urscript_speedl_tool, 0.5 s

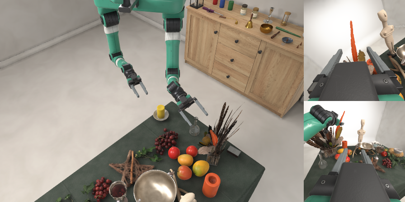R -103 1001 1005, 42 7 -90, -90 0 -43, 43. L 183 919 739, 43 2 -90, -82 42 -38, 80. Base. Camera 1306, -3 73 69, 100 4 0

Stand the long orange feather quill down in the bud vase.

speedl(in_tool([0.000, 0.000, 0.000, 0.00, 0.00, 0.00]), a=5) # right
rq_move(117) # right
speedl(in_tool([-0.007, -0.016, 0.182, 0.00, 0.00, 0.00]), a=5) # left
rq_move(102) # left
set_base([0.000, 0.000, 0.000])
